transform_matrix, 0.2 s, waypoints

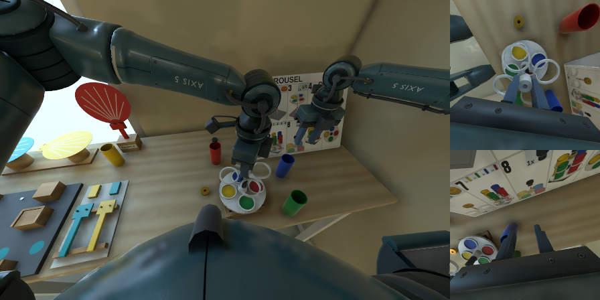R 444 -298 135, 1 0 -100, 1 -100 0, 38. L 341 -84 145, 0 -1 -100, 88 -47 0, 25. Base. Head -5 47. Camera 109 -7 472, 68 -6 -73, -9 -100 0
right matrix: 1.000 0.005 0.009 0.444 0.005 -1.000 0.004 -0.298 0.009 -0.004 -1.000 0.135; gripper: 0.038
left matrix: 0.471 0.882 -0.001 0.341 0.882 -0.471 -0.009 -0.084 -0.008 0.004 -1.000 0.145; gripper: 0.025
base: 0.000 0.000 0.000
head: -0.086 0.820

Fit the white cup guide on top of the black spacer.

right matrix: 1.000 0.005 0.009 0.444 0.005 -1.000 0.005 -0.298 0.010 -0.004 -1.000 0.135
left matrix: 0.472 0.882 -0.001 0.341 0.882 -0.472 -0.009 -0.084 -0.008 0.003 -1.000 0.140; gripper: 0.014
head: -0.084 0.819
